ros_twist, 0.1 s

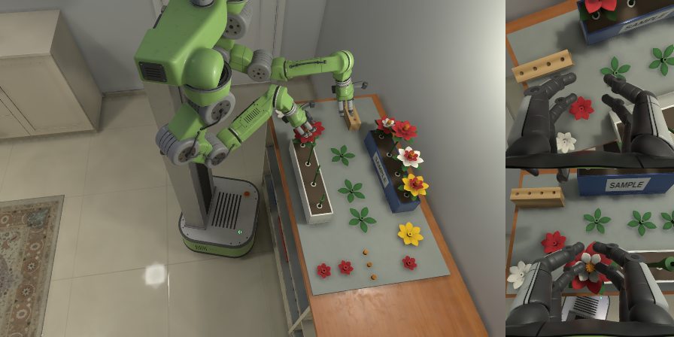R 413 58 209, 59 18 -79, 30 -96 0, 11, tips 18 -15 146, 18 12 145, -18 16 146, -18 -15 146. L 566 184 215, 34 -1 -94, -4 -100 0, 40, tips 18 28 147, 18 -28 147, -18 -28 147, -18 28 147. Base. Camera 301 -872 1314, -7 53 -85, 99 16 2

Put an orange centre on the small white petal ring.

right_twist: {linear: {x: 0.000, y: 0.000, z: 0.000}, angular: {x: 0.00, y: 0.00, z: 0.00}}
right_gripper: {position: 0.028}
right_thumb: {thumb_x: 0.000, thumb_y: 0.000, thumb_z: 0.000}
right_index: {index_x: 0.000, index_y: 0.000, index_z: 0.000}
right_middle: {middle_x: 0.000, middle_y: 0.012, middle_z: 0.007}
right_ring: {ring_x: 0.000, ring_y: -0.013, ring_z: 0.007}
left_twist: {linear: {x: 0.000, y: 0.000, z: 0.000}, angular: {x: 0.00, y: 0.00, z: 0.00}}
left_gripper: {position: 0.039}
left_thumb: {thumb_x: 0.000, thumb_y: 0.000, thumb_z: 0.000}
left_index: {index_x: 0.000, index_y: 0.000, index_z: 0.000}
left_middle: {middle_x: 0.000, middle_y: 0.000, middle_z: 0.000}
left_ring: {ring_x: 0.000, ring_y: 0.000, ring_z: 0.000}
cmd_vel: {linear: {x: 0.000, y: 0.000}, angular: {z: 0.00}}
